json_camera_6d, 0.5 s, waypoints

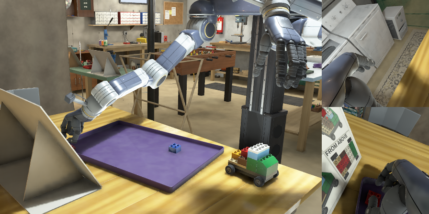R -329 120 1110, -31 95 10, -65 -29 70, 12, tips 18 28 106, 17 66 108, 7 44 74, -10 41 66, -21 39 60. L 245 -70 719, -17 95 25, -19 -28 94, 96, tips 15 12 123, 21 -106 124, 4 -106 125, -13 -107 122, -28 -104 102. Base. Camera 1426, 1 -96 -27
{"right": {"position": [-0.329, 0.120, 1.110], "rotation": [-0.693, -0.152, -0.705, -0.652, -0.288, 0.702], "gripper": 0.012, "thumb": [0.018, 0.028, 0.106], "index": [0.017, 0.066, 0.108], "middle": [0.007, 0.044, 0.074], "ring": [-0.010, 0.041, 0.066], "little": [-0.021, 0.039, 0.060]}, "left": {"position": [0.245, -0.070, 0.719], "rotation": [-0.967, -0.112, -0.228, -0.190, -0.276, 0.942], "gripper": 0.096, "thumb": [0.015, 0.012, 0.123], "index": [0.021, -0.106, 0.124], "middle": [0.004, -0.106, 0.125], "ring": [-0.013, -0.107, 0.122], "little": [-0.028, -0.104, 0.102]}, "base": [0.000, 0.000, 0.000]}

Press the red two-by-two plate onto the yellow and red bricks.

{"right": {"position": [-0.330, 0.133, 1.113], "rotation": [-0.684, -0.158, -0.712, -0.659, -0.284, 0.697], "gripper": 0.013, "thumb": [0.018, 0.028, 0.106], "index": [0.017, 0.066, 0.108], "middle": [0.007, 0.044, 0.075], "ring": [-0.010, 0.041, 0.066], "little": [-0.021, 0.039, 0.059]}, "left": {"position": [0.245, -0.070, 0.720], "rotation": [-0.967, -0.113, -0.228, -0.190, -0.275, 0.943], "gripper": 0.096, "thumb": [0.015, 0.012, 0.123], "index": [0.021, -0.106, 0.124], "middle": [0.004, -0.106, 0.125], "ring": [-0.013, -0.107, 0.122], "little": [-0.028, -0.104, 0.102]}, "base": [0.000, 0.000, 0.000]}
